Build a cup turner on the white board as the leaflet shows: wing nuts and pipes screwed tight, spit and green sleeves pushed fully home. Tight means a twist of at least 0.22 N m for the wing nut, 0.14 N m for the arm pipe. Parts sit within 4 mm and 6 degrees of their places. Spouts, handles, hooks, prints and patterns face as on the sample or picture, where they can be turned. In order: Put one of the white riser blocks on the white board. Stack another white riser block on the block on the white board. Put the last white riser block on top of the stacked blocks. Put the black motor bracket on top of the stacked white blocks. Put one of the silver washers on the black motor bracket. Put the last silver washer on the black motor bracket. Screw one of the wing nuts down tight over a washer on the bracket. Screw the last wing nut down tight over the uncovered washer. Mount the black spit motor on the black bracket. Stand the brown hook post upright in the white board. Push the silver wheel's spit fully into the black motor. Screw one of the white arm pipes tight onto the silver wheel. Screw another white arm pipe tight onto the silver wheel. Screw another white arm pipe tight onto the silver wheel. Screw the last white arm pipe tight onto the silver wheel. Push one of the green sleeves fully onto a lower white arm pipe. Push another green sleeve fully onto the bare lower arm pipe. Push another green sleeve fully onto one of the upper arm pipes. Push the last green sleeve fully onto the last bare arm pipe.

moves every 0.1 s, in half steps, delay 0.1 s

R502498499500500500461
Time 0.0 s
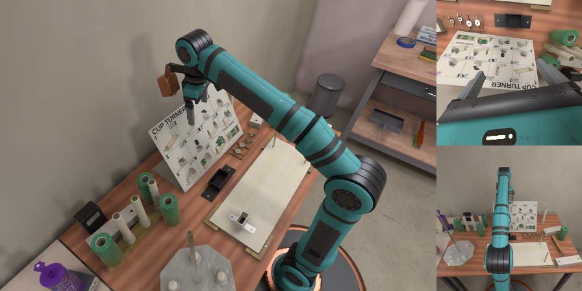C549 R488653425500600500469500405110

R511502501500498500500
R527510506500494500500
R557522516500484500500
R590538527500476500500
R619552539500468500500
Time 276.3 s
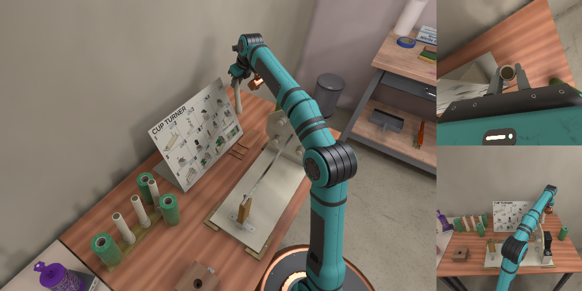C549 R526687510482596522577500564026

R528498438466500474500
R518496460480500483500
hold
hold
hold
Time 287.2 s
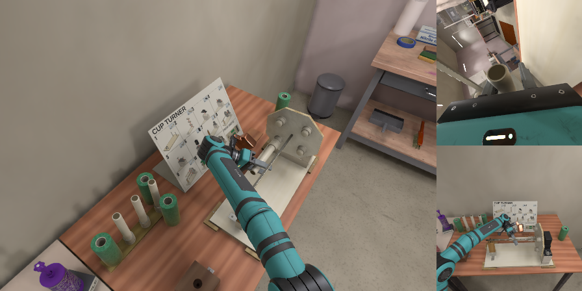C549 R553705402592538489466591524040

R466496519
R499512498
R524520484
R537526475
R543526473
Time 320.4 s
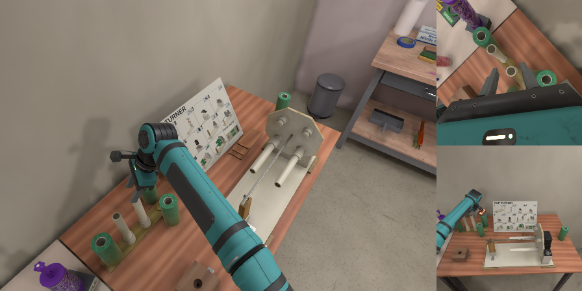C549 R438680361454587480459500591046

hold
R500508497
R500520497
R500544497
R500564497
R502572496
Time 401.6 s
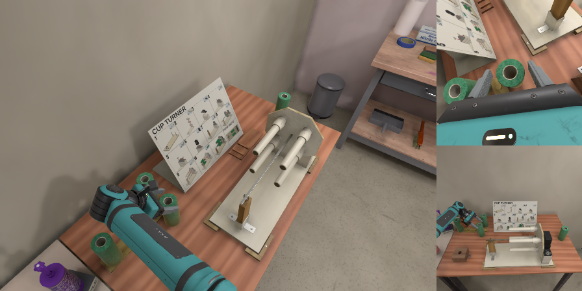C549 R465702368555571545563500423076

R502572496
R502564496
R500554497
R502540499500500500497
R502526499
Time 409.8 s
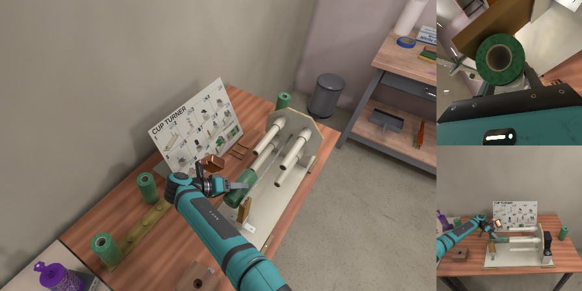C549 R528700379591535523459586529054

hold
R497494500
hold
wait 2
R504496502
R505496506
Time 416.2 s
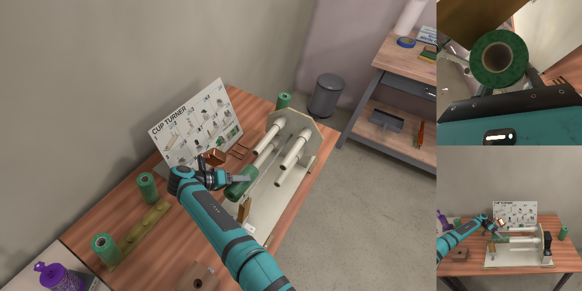C549 R530699385591534524460587529058

R496498490
R492496485
R488496481
R486496478
R488496481
R492498485
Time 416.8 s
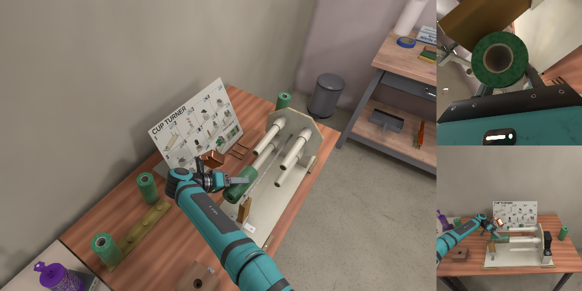C549 R528699383591534524460587529058

hold
hold
R502496496
hold
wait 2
R495494497494496500500
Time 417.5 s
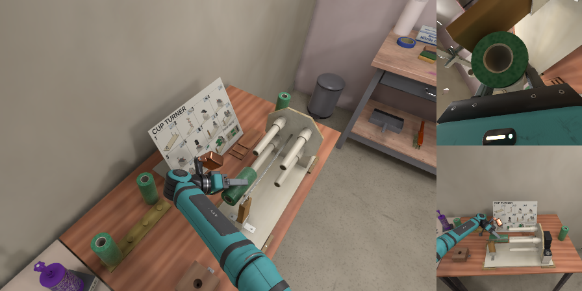C549 R527699382591534524460587529058

R485490495486492499500
R468482491473486500500
R453476486459480499500
R440470483446476499500
R433470482441470499500
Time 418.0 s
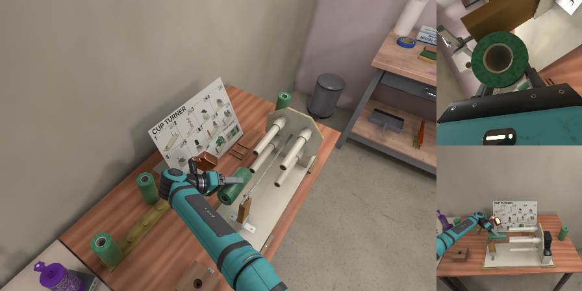C549 R522696381589537525459590511058

R428472481438468499500
R425478478438466499500
R422486478438464499500
R422494478439462498500
R421498479439462498500
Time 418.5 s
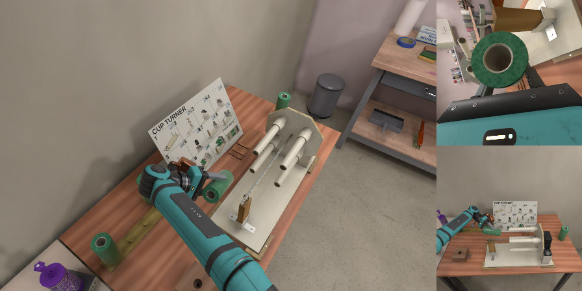C549 R507692377584548526463585463058

R419500478441460496500
R418500479441460496500
R419502478442458498500
R421502479442456498500
R422508478444454496500
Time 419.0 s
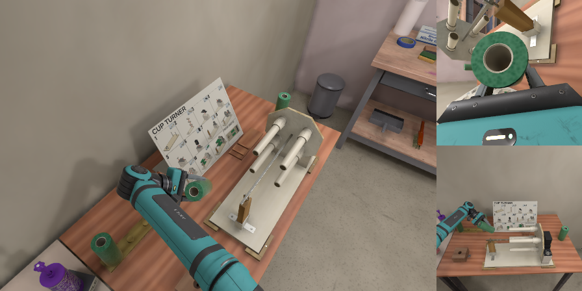C549 R491693373578557527481562424058

R426520480446454497500
R430532481446452497500
R434542483446452497500
R439550482449450497500
R443554484451450495500
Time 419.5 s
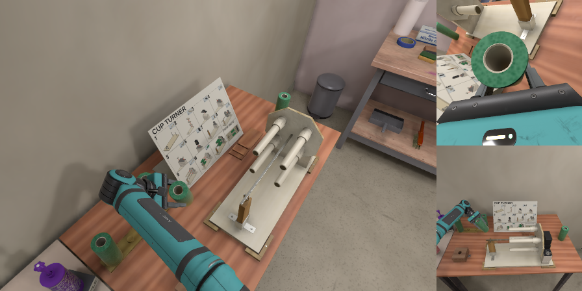C549 R477698370571565528508533406058

R446558484455452497500
R454558487460460497500
R465558491470470500500
R481556493483482499500
R490556495492490499500
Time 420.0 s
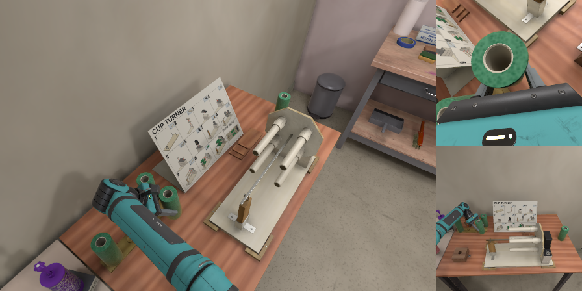C549 R466711368563572528539502408058

R498552494
R500546497
R500536497
R500528497
R500518497
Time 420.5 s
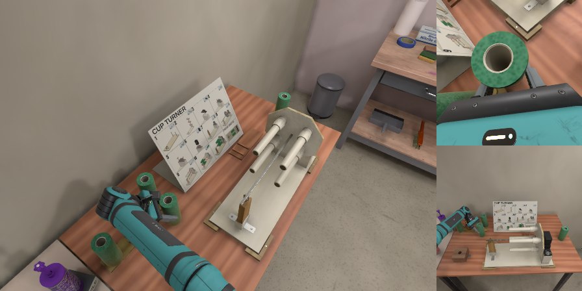C549 R465721367563572528542499409058

R500512497
hold
hold
hold
hold
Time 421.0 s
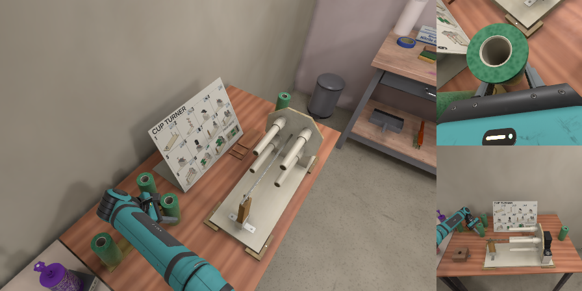C549 R465723367563572528542500409058

R503498497500500500518
hold
hold
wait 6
R500496500
hold
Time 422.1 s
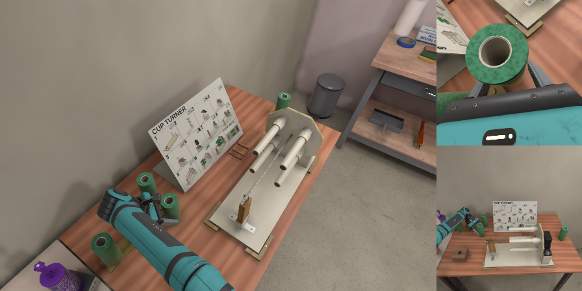C549 R465723367563572528542499409076

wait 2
R502496496
hold
R502494496
R500488497
R502476499
R502460499
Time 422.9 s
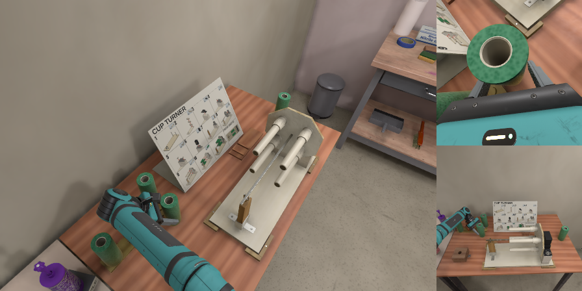C549 R465723367563572528542499409076

R502444499
R500432497
R500426497
R502422496
R503420497
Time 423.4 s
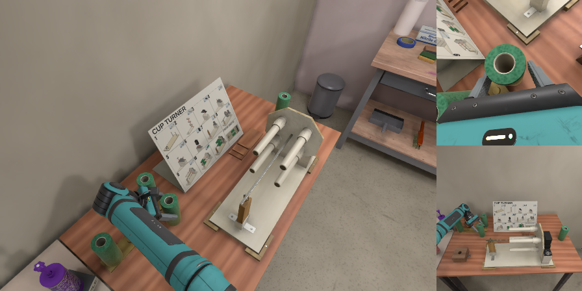C549 R465714367563573528542499409076

R503420497
R502424499
R500432497502500499500
R499446496503500497500
R499460496503500495500
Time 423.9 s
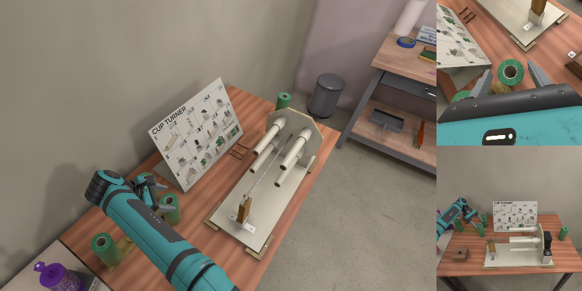C549 R465699367563573528542500409076

R499476496
R500486497
hold
hold
hold
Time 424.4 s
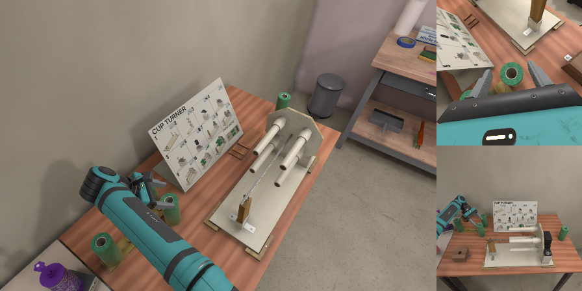C549 R465693367564571529542500409076

R503502497
R503510497
R504524499
R504538499
R506554500
R504564499
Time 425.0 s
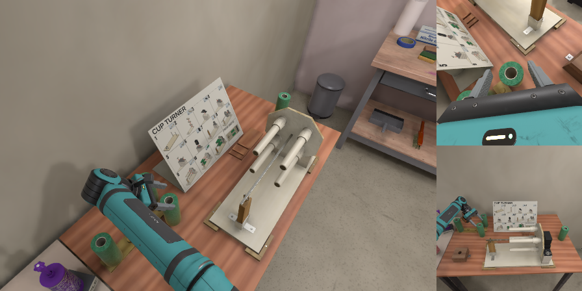C549 R465696367564571529542500409076

R504572499
R503576497
R503574497
R502568499
R502554499
